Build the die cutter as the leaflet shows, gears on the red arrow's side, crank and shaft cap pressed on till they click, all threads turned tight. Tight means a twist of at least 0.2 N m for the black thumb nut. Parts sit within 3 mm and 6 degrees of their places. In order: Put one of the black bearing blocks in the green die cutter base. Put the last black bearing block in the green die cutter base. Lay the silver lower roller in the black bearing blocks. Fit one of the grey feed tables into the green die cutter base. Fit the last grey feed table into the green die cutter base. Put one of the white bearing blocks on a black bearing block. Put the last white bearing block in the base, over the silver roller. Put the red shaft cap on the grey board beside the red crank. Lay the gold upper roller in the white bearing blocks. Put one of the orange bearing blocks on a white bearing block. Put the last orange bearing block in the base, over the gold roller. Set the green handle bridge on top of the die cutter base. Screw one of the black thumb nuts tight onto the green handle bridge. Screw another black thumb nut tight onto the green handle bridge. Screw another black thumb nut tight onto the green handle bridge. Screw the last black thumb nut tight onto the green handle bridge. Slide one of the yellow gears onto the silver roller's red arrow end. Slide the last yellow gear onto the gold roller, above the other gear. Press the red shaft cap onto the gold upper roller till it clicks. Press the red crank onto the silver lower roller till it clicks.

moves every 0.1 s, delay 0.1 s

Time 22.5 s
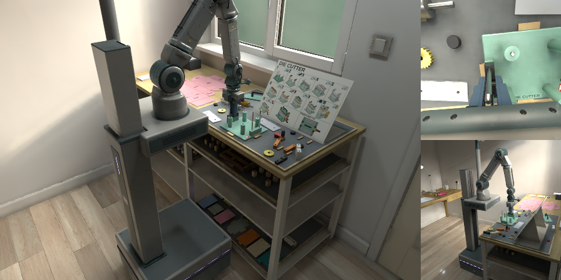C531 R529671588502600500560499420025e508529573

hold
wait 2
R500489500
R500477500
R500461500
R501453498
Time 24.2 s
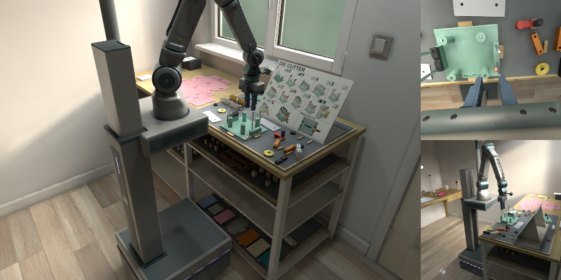C531 R547647553501600500561500421027e498516544

R528500452
R528500452
R529500451
R528501451499499500500
R528502452
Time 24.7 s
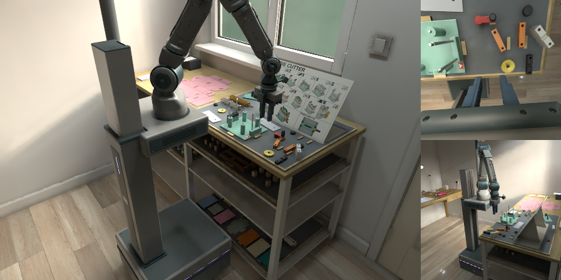C531 R560647528501600501562500422030e505521532

R527504453500499500500
R524515458
R520528466
R512541480
R505545492
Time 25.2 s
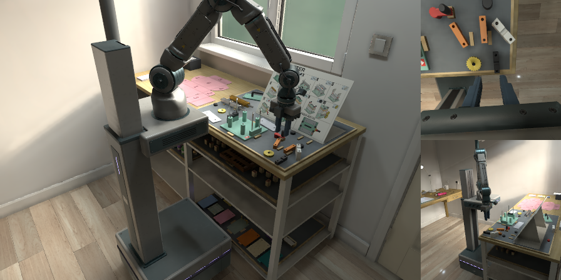C531 R572653505500600501563500422030e516530520

R500540500
R500529501
R500515501
hold
hold
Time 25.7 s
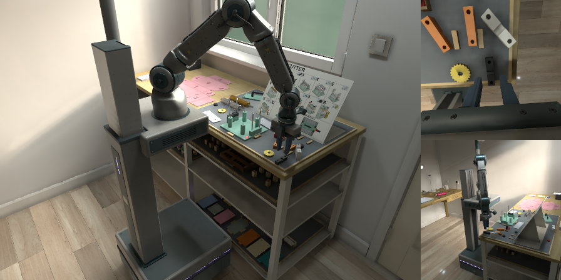C531 R573670503501600500563500422030e525540516

hold
hold
R500508500
R500517500
R500523500
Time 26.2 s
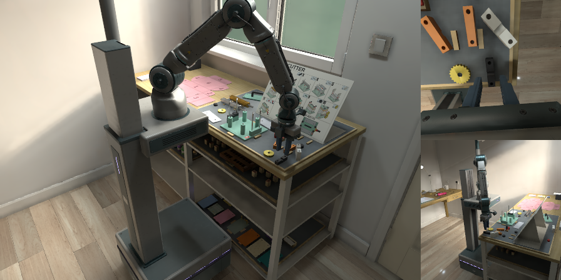C531 R573671503501600500563500422030e526540517

R500522500
R499516500
R499510501
R500505500
hold
